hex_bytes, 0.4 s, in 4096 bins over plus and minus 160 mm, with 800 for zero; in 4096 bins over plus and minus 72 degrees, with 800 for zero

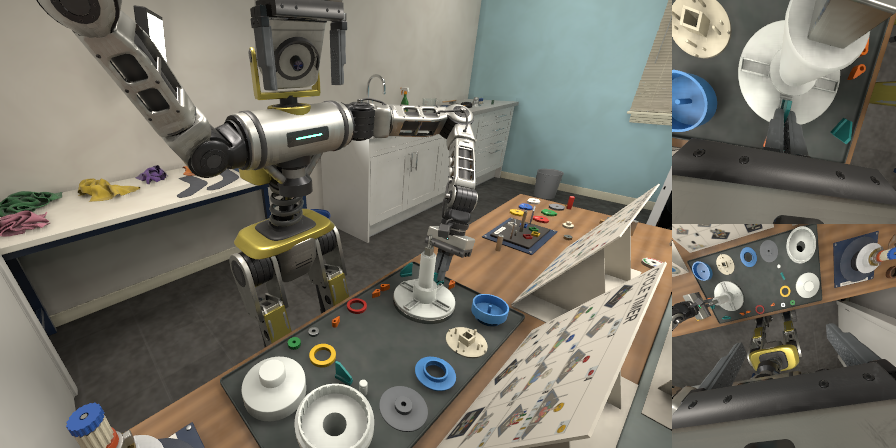R -44 18 515, 0 100 0, -75 0 -66, 110. L 259 514 717, -24 95 -22, -65 1 76, 4. Base. Camera 578, -1 44 90, 100 3 0

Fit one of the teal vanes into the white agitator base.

8008008008008008000007DB8008717FD7F47FEFFF800800800
